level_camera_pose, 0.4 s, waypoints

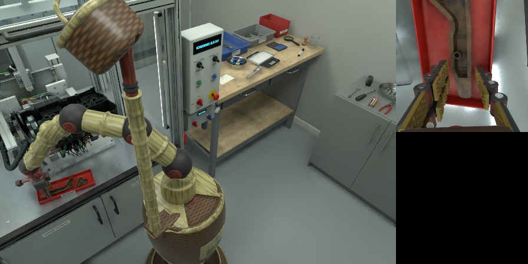R -761 1237 897, -10 97 20, 47 23 -85, 40. Base. Camera 1973, 1 67 74, 100 -2 0
R310809474490597520547523415040 B500500500

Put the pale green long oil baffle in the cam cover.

R311802472490597520549522416040
